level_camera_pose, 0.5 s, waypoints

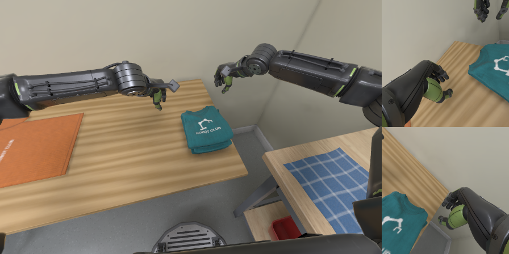R 127 379 536, -7 99 16, -43 -17 89, 27, tips 15 26 125, 21 68 125, 4 68 125, -13 69 121, -27 71 109. L -116 388 445, 2 99 12, -12 12 -99, 27, tips 15 -26 124, 21 -68 125, 4 -68 125, -12 -69 122, -27 -71 109. Base. Head -5 50. Camera 592, 0 77 64, 100 0 0
R532595384493599516457483589027t500500500i500500500m500500500r500500500l500500500 L471597361502599512488512401027t500500500i500500500m500500500r500500500l500500500 B500500500 E500500

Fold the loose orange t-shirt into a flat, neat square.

R532595384493599516457483589028 L460595356503599514484514402028 E499500
